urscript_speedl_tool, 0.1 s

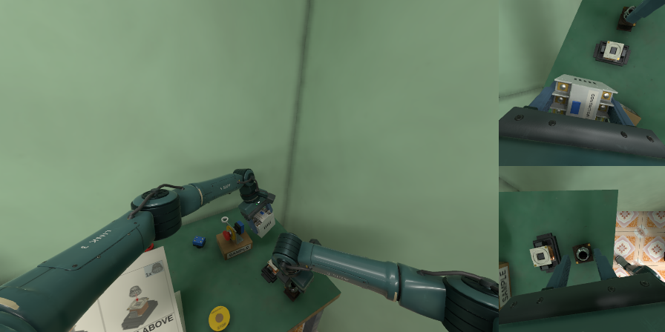R 138 579 335, 22 95 20, 66 1 -75, 44. L 53 518 519, 35 94 -3, -72 24 -65, 80. Base. Camera 1449, 0 47 88, 100 0 0

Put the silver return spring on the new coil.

speedl(in_tool([-0.012, -0.007, 0.062, 0.00, 0.00, 0.00]), a=5) # right
rq_move(153) # right
speedl(in_tool([0.000, 0.000, 0.000, 0.00, 0.00, 0.00]), a=5) # left
rq_move(93) # left
set_base([0.000, 0.000, 0.00])
